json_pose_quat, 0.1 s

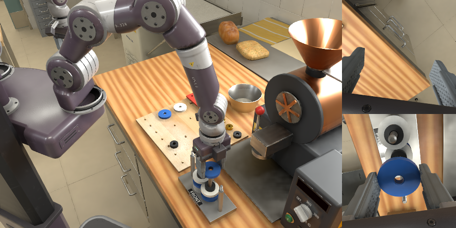R 130 -548 161, 0 1 -100, 82 -58 -1, 57. L 335 100 316, 0 0 -100, 0 100 0, 94. Base. Camera -425 -744 847, 68 38 -63, 44 -89 -7
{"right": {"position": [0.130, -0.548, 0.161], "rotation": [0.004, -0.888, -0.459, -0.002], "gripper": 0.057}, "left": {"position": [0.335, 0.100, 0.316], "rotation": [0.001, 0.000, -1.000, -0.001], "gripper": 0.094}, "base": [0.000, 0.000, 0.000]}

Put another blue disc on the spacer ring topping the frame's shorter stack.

{"right": {"position": [0.129, -0.548, 0.151], "gripper": 0.047}, "left": {"rotation": [0.001, 0.000, -1.000, 0.000]}}
